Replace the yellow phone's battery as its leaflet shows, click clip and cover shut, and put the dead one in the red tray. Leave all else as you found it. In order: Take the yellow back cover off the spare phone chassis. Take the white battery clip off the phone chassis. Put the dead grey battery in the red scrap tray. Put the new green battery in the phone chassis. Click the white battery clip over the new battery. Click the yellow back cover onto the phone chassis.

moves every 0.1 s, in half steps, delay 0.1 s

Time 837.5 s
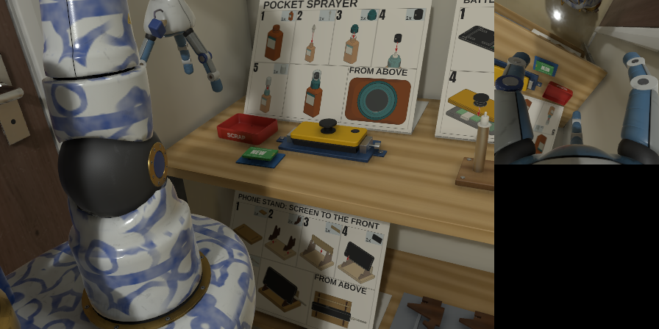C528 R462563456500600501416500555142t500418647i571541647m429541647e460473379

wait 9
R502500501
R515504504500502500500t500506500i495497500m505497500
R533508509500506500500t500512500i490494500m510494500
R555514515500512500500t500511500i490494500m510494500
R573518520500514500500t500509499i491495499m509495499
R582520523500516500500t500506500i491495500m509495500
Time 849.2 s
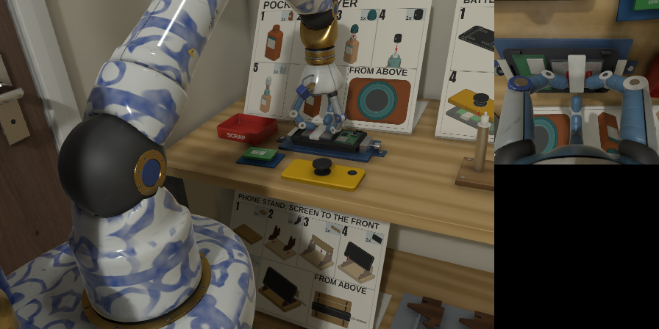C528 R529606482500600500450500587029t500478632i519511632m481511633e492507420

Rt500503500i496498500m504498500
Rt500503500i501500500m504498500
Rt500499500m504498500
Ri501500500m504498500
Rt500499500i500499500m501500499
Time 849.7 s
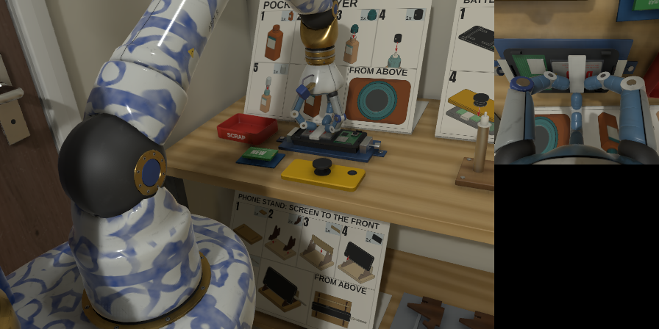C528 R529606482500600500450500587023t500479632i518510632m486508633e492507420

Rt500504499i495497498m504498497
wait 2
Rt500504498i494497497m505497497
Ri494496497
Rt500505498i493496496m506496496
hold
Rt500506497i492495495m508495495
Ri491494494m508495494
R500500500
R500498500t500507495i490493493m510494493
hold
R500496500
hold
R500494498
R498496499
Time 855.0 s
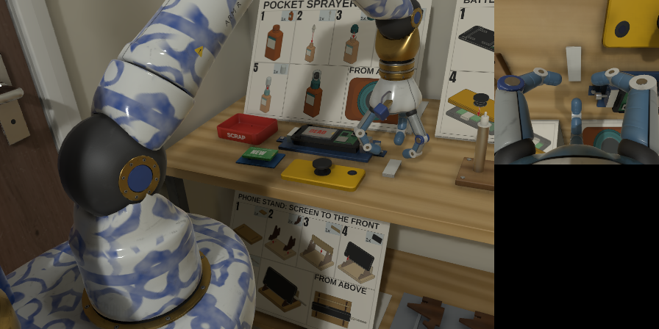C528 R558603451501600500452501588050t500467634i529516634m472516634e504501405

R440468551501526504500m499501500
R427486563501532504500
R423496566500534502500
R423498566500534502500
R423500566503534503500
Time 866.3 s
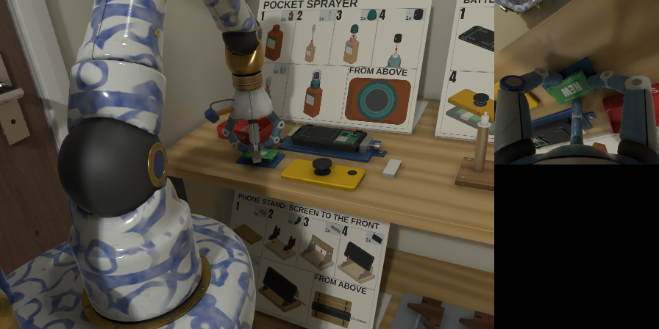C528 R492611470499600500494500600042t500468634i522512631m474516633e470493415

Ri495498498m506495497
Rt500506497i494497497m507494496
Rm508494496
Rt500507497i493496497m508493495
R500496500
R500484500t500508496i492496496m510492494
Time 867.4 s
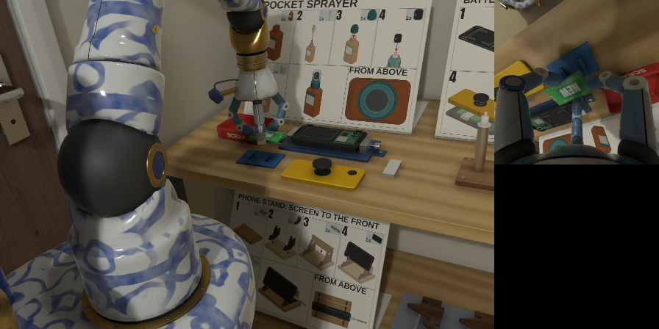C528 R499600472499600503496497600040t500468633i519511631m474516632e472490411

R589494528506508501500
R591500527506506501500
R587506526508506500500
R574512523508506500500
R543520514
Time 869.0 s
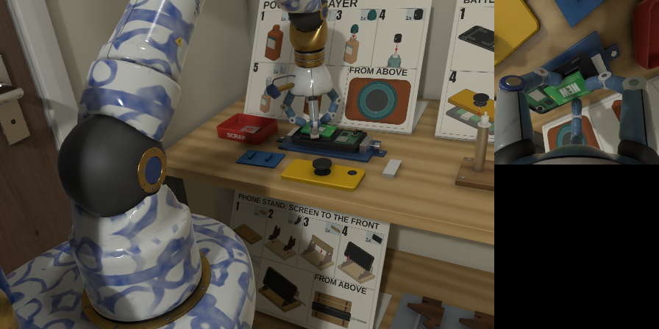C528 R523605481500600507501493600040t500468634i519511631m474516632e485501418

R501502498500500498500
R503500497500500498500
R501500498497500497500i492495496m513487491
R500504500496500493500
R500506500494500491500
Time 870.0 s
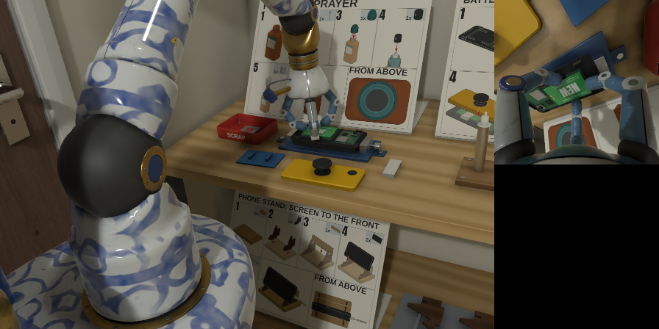C528 R523606480507600504500496600040t500468634i519511631m474515632e482501420

R500502500493500504500
R500502500491500504500t500512494i493496496
R500502500491502504500
hold
hold
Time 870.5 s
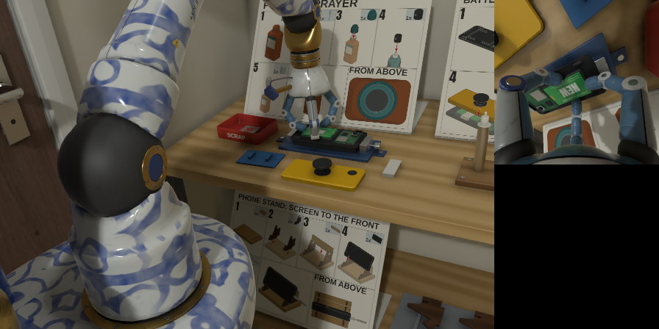C528 R523607480503600496501504600040t500468634i518511631m473515633e483505423

hold
R500502498t500506497i497498498m507493496
Rt500499500i500499500m501500500
Rt500499501i501500500m499500500
Ri502501500m498501501
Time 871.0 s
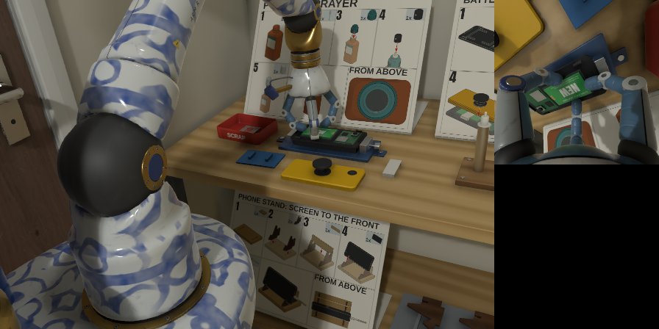C528 R523607480503600496501503600042t500468634i519511631m473516633e483505423

R500498500t500497503i503502500m497501502
R500494500t500496505m497501504
R500490500t500499501i503502500
R500486500500498502500i504502501m500500501
R502476500i507504504
R507468494500494500500t500500499i507504504
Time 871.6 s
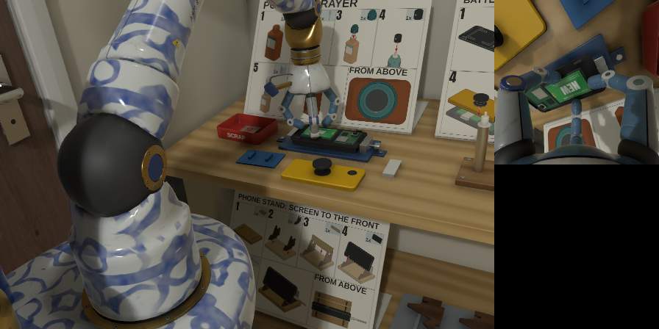C528 R523604480502600497500503600049t500466636i525515632m470517636e483504422

R525470477500486500500
R547478458500478502500
R566488441501472504500
R573494435501470504500
R574498433502468501500
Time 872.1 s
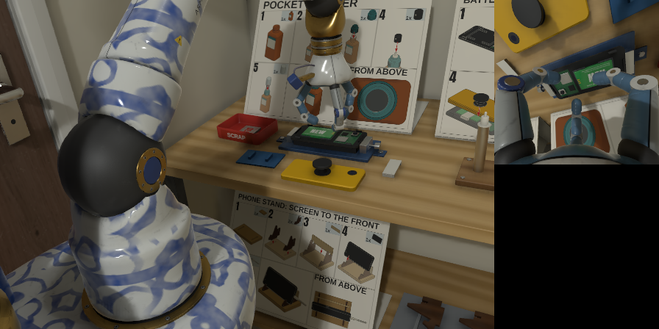C528 R536599468501600498480502598053t500466636i529517635m470517636e490499414

R574500433502468501500
R576500432500468502500
R575502435500470502500
R563518444502474501500
R547532456502480501500
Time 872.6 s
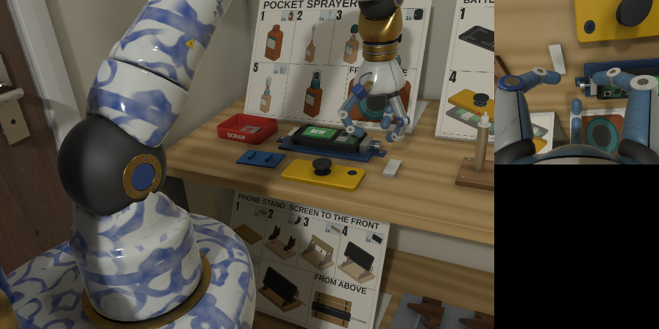C528 R555600451500600500453500588053t500466636i529517635m470517636e502499404

R527538475500490500500
R510534489
R500520498
hold
R500500500
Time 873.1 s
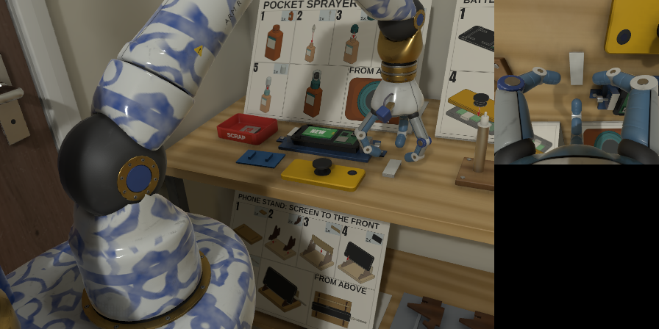C528 R559607448500600500449500586053t500466636i529517635m470517636e506502404

hold
R500502500t500503498i498498498m502499497
R500512500500498500500t500506497i496497498m507496497
R500524500i496497498m504498497
R500528500t500502499i496498499m503498499
R498524500i495497499m504498499
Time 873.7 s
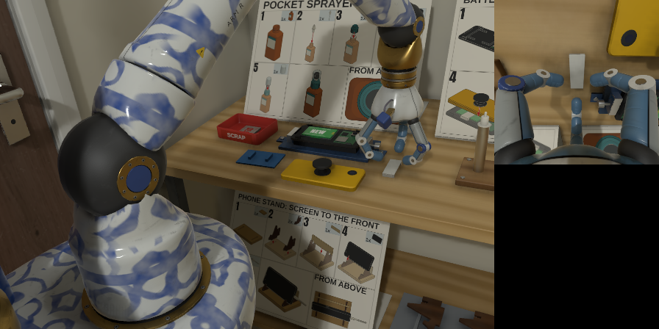C528 R559611448500600500449500586042t500471633i525514633m475514633e507504405

R498516500i496498500
Rt500501500
Rt500502500i500501500m500500501
Rt500505498i497498498m503498498
Rt500503500i497498500m502499500
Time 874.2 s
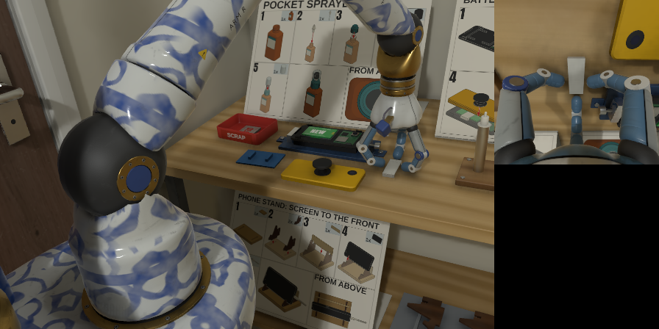C528 R559614448500600500449500586035t500473632i521513632m478513632e508505406

Rt500505500i496498500m504498500
Ri497498501m503498501
Rt500504500i496498500m504498500
Rt500504500i496498500m504497500
Rt500504500i496498500m504497500
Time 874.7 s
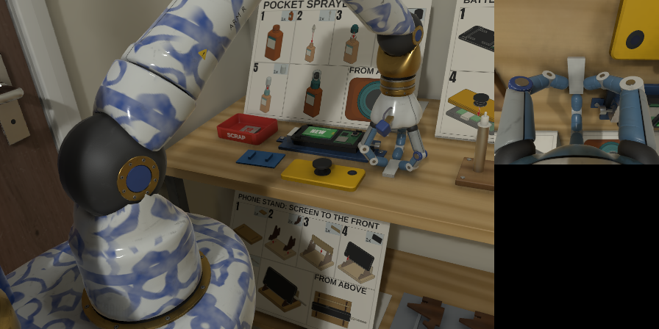C528 R559613448500600500449500586023t500479633i516509632m484510632e508505406

Rt500499500i500499500m500499500
Rt500501499i497498498m503498498
Rt500502498i497498497
Rt500503499i496498498m504498498
Rt500503499
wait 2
R500484500i496497498
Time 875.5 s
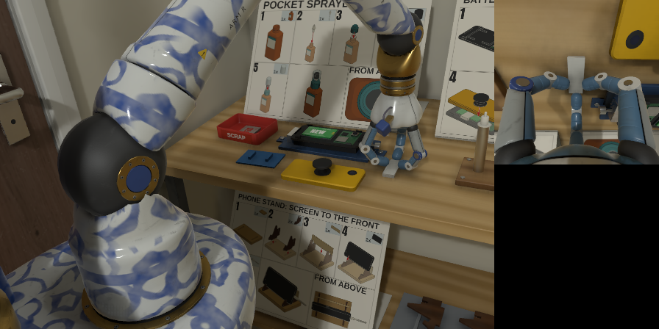C528 R559613448500600500449500586021t500480632i515509632m485509632e508505406

R500464502
R494442510
R482432521500500502500t500502499i497498498m502499499
R463446544499500506500
R446472565498500509500m503499498e475506531
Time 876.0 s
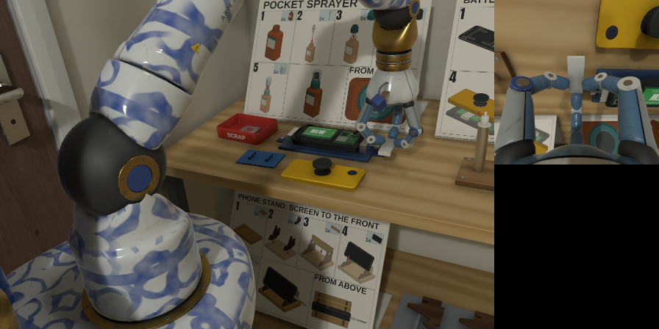C528 R555600453498600500449499586020t500480633i515509633m485508632e503500404

R436492575496500509500i497497498
R432498578498500509500
R432500576498502509500i497498498m502499499
R432502576498502511500
R437504573498500509500
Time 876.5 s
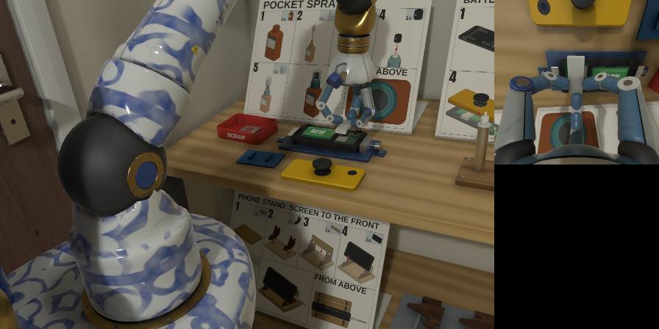C528 R537599473490599498450497586020t500480633i515509633m485508632e498506415

R448510564498500509500m503499498
R465520541m502499499
R485528516
R497520503
hold
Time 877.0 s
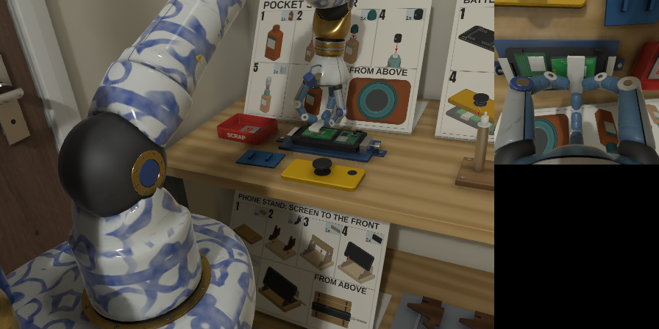C528 R529604483486599496450496586020t500480633i515509633m485508632e496512421

hold
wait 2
R502502500
R502504500
R500506500
R500506498
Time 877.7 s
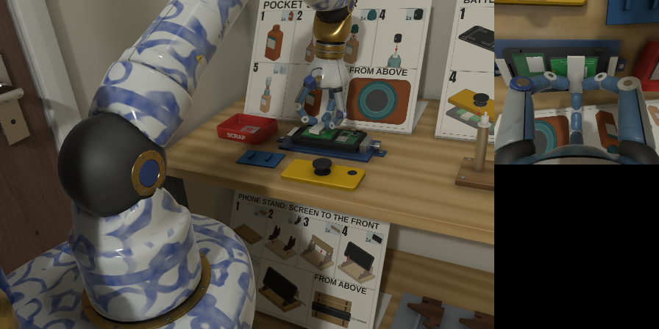C528 R529604483486599497450496586020t500480633i515509633m485508632e497513421

R500504498
R500502498
hold
R500500498
R500500498504500499500
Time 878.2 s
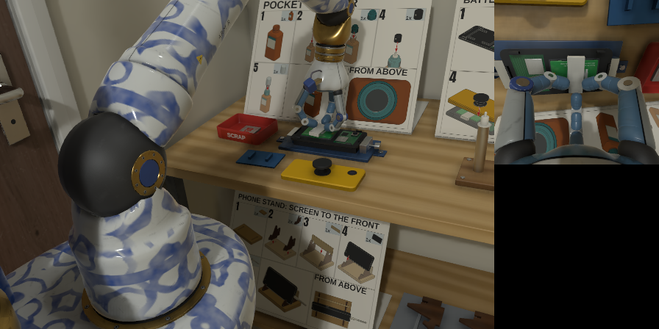C528 R529605482486599497450496586020t500480633i515509633m485508632e497512421

R499502496508500498500
R499502496512500497500
R500502498511500495500i498497498
hold
R500502500502498500500
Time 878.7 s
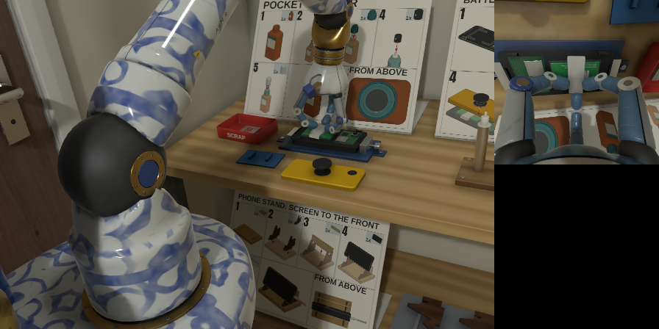C528 R529606482489599504449491586020t500480632i515509632m485509633e496508418

R502502500500496500500
R502502500500496498500
R500504500493498489500i497496498m503499498
R500504500489500480500m504499498
R500502500492500483500
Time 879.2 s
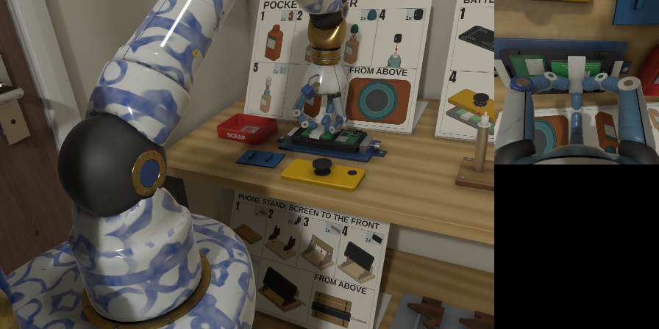C528 R529606482496600500447498585020t500480632i515509632m485509632e493508420

R500502500
hold
hold
R500500500
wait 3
Rt500501500i498497499m502500499
Rt500501500i500499500m501500500
R502502500t500499500i501500500m499500500
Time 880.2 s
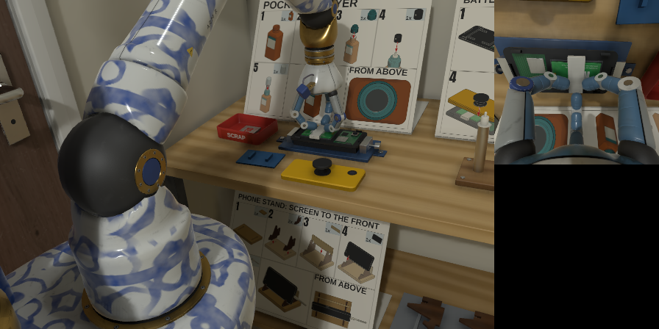C528 R529606482499600499447501585020t500480632i515509632m485508633e491507421

Rt500498500i502501500m498501500
Rt500497500m497502500
Rt500497500i503501500
hold
Rt500498500i502501500
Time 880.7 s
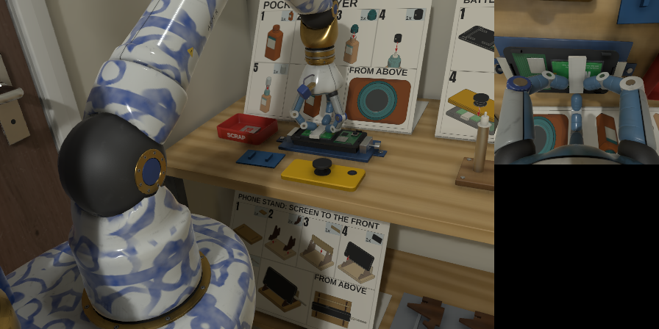C528 R529606482499600499447501585027t500477632i518510632m482510633e491508421

R500496500
R500488500
R498482499500506502500t500501500m498501500
R493484498501522504500
R491492496503536505500
R488496495504540507500
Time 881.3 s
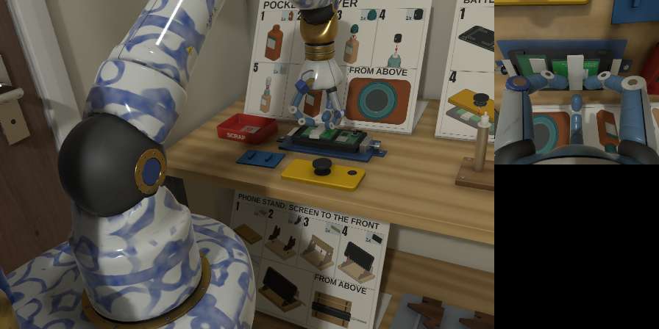C528 R528603482497600500457499590029t500477632i519511632m481511633e491506419

R488498495504540507500
R488500495504542507500
R488500495502538508500
R488502495502534508500
R491506496502526508500
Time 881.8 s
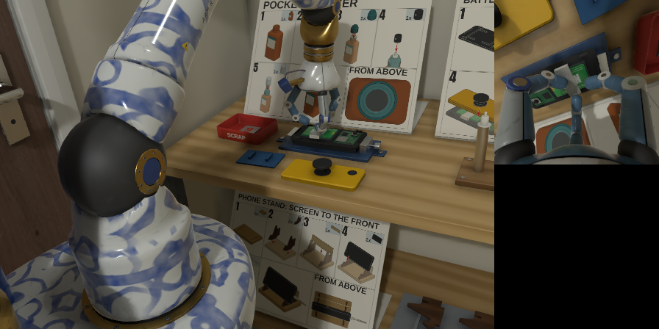C528 R525603480491600505492494600029t500477632i519511632m480511633e490503418

R495510497
R500514498
R502518500500500500500
R500520500t500500501
R500522500
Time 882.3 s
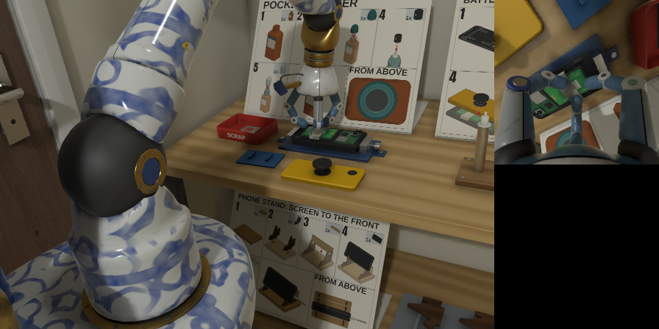C528 R524605480490599507501493600028t500478631i519511632m481511631e490504418

R500522500t500499502m498500502
R500522500t500501501i498499499m501498501
Ri497498498m501498500
hold
R498520500m501498501
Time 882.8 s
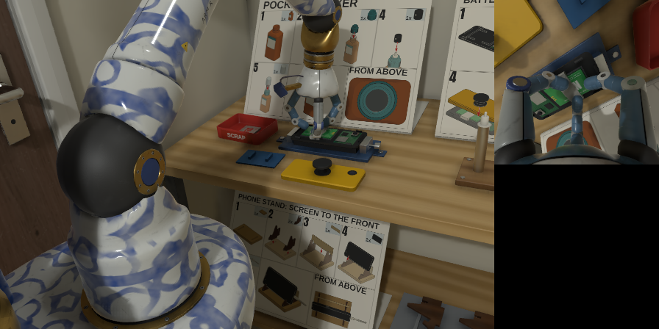C528 R524606480490599507501493600025t500479629i517510631m482512629e490504418

R498514500m500498502
R498502500t500497503i503502501m497500503
R498486500t500494503i507504502m494502503
R499470496500496500500t500492503i509505502m492503503
R501462479500488498500
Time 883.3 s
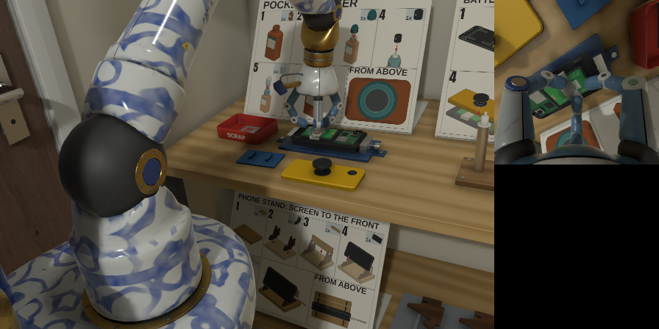C528 R524603480490599506500494600035t500474632i522512632m478513632e490502417

R499470445499474494500
R498482416498462492500m499501500
R498490398498456490500
R499496393498454490500
R500498397496456491500
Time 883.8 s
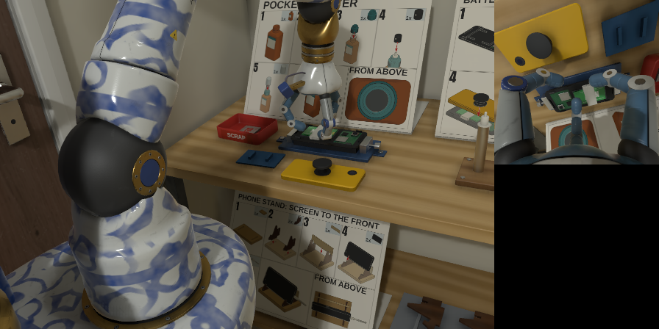C528 R524599455497600503464496593042t500471633i525514632m475514633e487489403

R498504416494464493500
R498516447495478495500
R500522475498490499500
R500516490
hold
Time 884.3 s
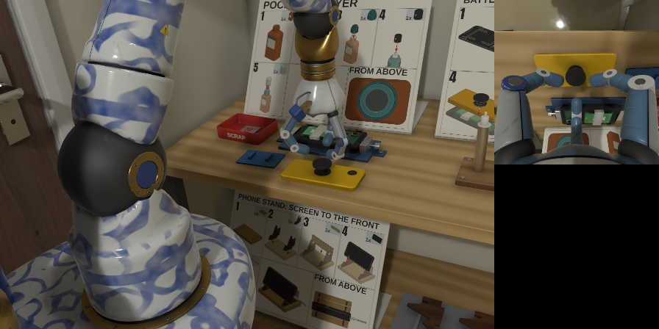C528 R524602445500600501450499587042t500471633i525514632m475514633e486485398

R500500500
hold
R502504500
R502516500500498500500
R500528500
